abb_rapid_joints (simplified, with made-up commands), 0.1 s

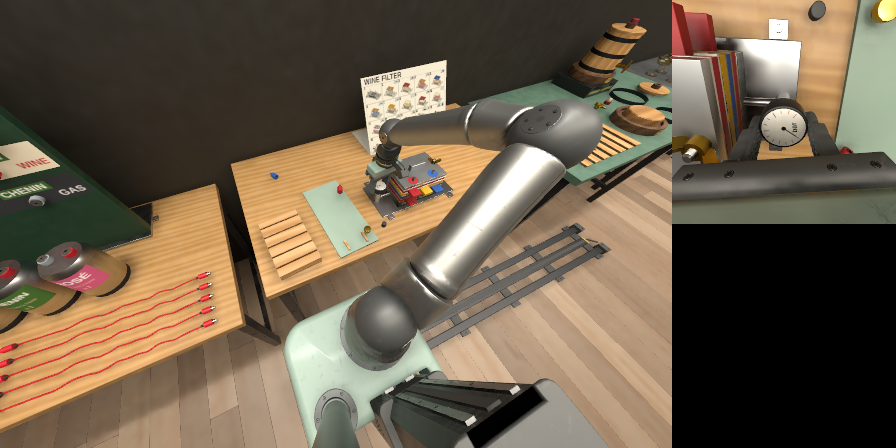R joints -101 -47 -117 111 -51 55 2, 449 -253 74, 3 1 -100, -13 99 0, 49. Torso joints 498. Base. Camera -3 121 677, 51 -23 -83, -41 -91 0
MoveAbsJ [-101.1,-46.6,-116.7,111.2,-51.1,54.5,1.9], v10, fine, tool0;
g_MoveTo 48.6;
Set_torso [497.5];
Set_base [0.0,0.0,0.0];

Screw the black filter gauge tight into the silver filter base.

MoveAbsJ [-104.3,-42.6,-122.1,111.5,-47.1,51.2,26.1], v300, fine, tool0;
g_MoveTo 40.7;
Set_base [0.0,0.1,0.0];
